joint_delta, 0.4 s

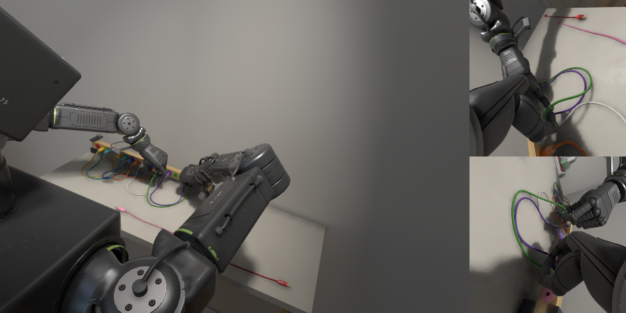R joints 102 12 -135 71 -11 13 82, 639 5 30, 48 4 -88, 0 100 4, 0, tips 15 32 90, 16 43 92, 6 37 58, -8 34 52, -17 33 47. L joints 88 37 -100 76 119 -47 -67, 603 118 52, 23 1 -97, -3 100 0, 2, tips 15 -27 91, 16 -47 92, 6 -37 55, -8 -35 49, -18 -34 44. Torso joints 639. Base. Camera -112 -333 647, 84 23 -50, 35 -92 16

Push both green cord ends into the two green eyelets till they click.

R501500498502500495501500t500506496i501496495m500500501r500500499l500500499 L498498501495502499497498t500497499i501504498m500500500r500500500l500500500 B500500500
